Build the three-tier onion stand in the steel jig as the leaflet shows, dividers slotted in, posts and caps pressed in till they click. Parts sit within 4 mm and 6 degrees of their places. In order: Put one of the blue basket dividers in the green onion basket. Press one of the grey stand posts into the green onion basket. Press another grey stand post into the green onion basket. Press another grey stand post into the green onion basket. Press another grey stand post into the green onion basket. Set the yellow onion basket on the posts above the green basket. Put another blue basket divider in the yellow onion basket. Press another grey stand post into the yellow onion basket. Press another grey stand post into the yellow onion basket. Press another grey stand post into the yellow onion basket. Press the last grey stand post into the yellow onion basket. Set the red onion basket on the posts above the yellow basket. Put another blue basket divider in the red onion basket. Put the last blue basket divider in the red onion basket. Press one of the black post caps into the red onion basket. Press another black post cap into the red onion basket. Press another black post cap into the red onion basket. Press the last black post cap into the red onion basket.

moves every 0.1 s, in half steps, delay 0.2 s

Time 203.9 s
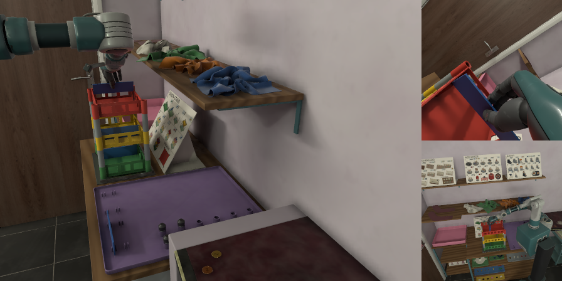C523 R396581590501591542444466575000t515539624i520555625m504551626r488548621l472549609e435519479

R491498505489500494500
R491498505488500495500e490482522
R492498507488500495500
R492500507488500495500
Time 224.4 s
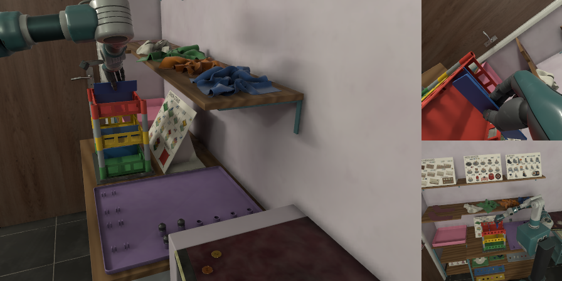C523 R404578571505593537452470582000t515540624i520555625m504554625r487551622l472552609e439510462

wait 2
R494508500500500497500
R492516499
R493520498502500499500
R494518500
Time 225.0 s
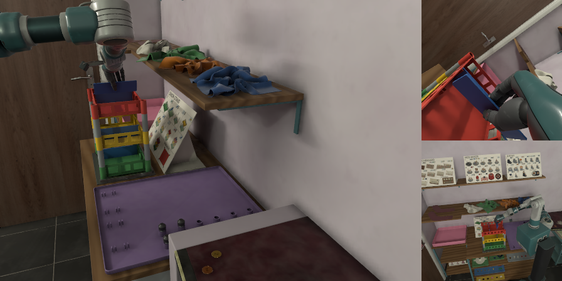C523 R403578571505592538452469582000t515540624i520555625m504554625r487551622l472552609e439512461

R497516500
R496516498
R498512494
R499508490
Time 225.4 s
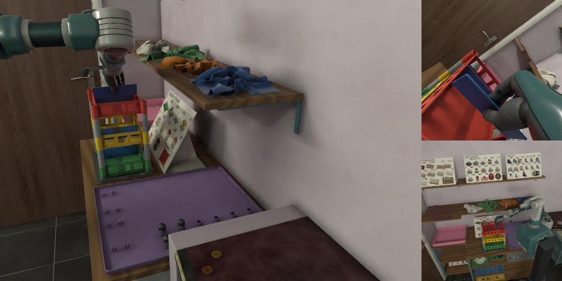C523 R403582571505592539452468582000t515540624i520555625m504554625r487551622l472552609e440516461

R499506493499500498500
R496502498496500498500
R494500502492500497500
R493500504488500495500t501515495i500490496
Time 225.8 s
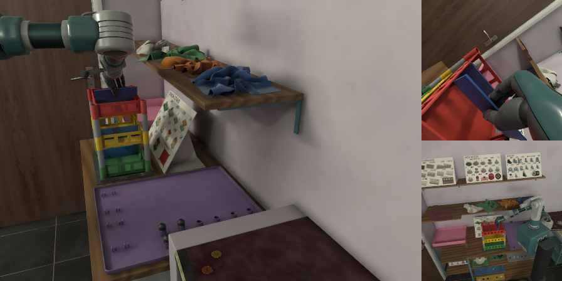C523 R404584570505592539452468582000t515540624i520555626m504554625r487550621l472552609e440517460

R492500507486500493500
R492500507488500495500e491468529
R493500504488500495500e490466528
R493500504488500495500
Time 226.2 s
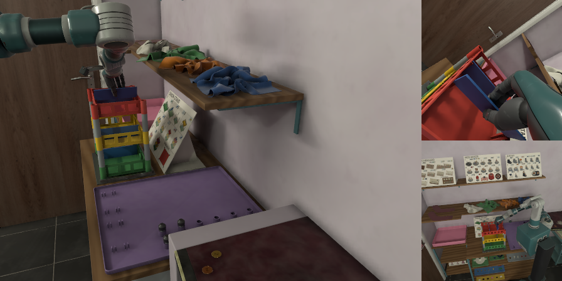C523 R403584570508594532451476584000t515540625i521555625m504554625r487551621l472552609e439512464

R491500505486500493500
R492500507486500493500
R492500507488500495500
R492500507488502495500
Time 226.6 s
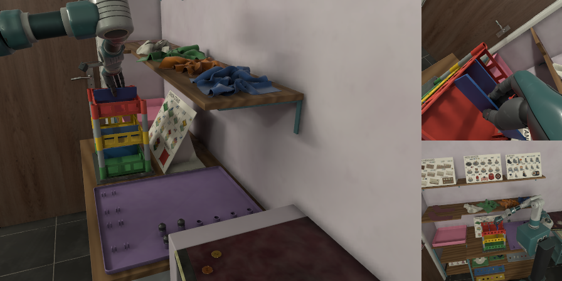C523 R403585571511597523450485585000t515540625i521555625m504554625r487551621l472552609e437507470

R492500507489500494500
R492500507489500494500
R492500507488500495500
R493500504489500496500
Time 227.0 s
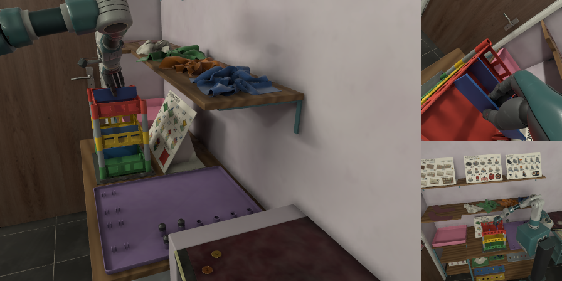C523 R403585572515598516450494587000t515540625i521555625m504554625r487551621l472552609e435504475

R493500504
R494500500499500498500
hold
hold
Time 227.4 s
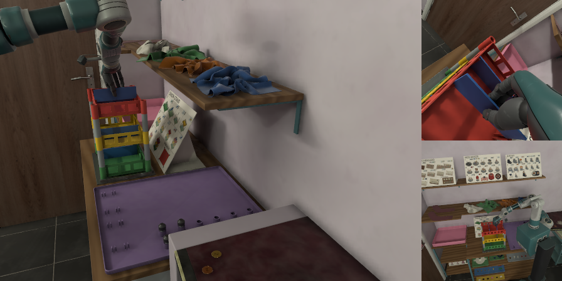C523 R402585573518598508450502586000t515540625i521555625m504554625r487551622l472552609e433503479

R497512500
R499526498e501512504
R499536498e501516507
R499536498e501518507
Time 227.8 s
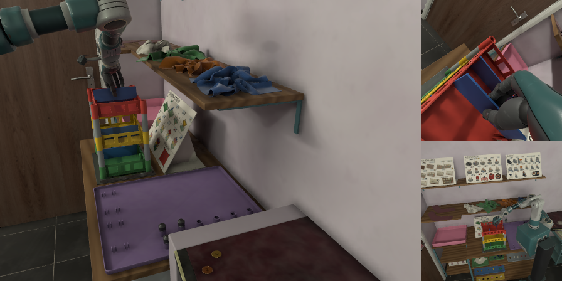C523 R402586573518598508450502586000t515540625i521555625m504554625r487551622l472552609e433503479

R499532498e499516508
R497526500e499518508
R496512501
R496504498
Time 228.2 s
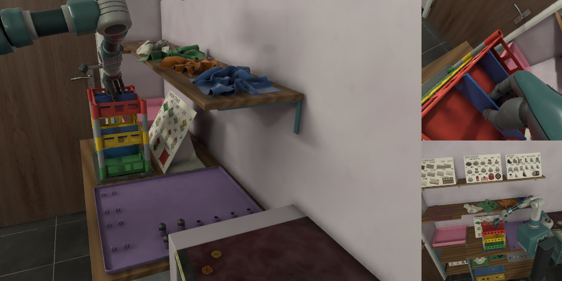C523 R403593572518598508450502586000t515540625i521555625m504554625r487551622l472552609e433506481

Rr501496498
hold
Rt500512496i499493498r500497498
Rt500504499i500498499m500499500r500499500
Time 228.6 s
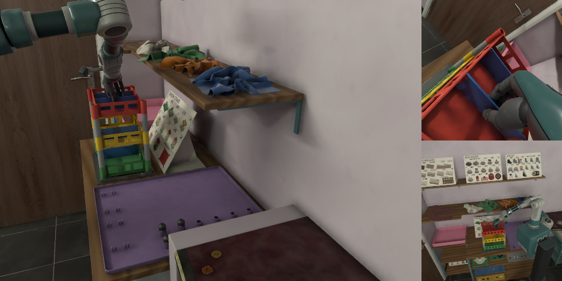C523 R403594572518598508450502586000t515540625i521555625m504554625r488551622l472552609e433507481

R496500498t500499500i500501500m500501500r500501500l500501500
Rt500499500i500501500m500502500r500502500l500502500
R497500500t500498500i500502500m500503500r500502500l500503500
R497498500t500498500i500502500m500503500r500503500l500503500
R497494500t500494500i500506500m500505500r500507500l500506500
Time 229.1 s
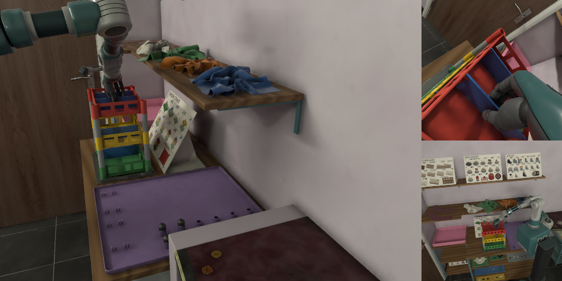C523 R403594572518598508450502586002t515538625i521556626m504555625r487552622l472552609e433507481

R494476500t500489500i500510500m500510500r500511500l500511500
R494456500t500485500i500515500m500513500r500515500l500513500
R494446500t500486499i500513500m500513500r501511500l500515500
R499452496i500508500m500509500r500510500l500511500
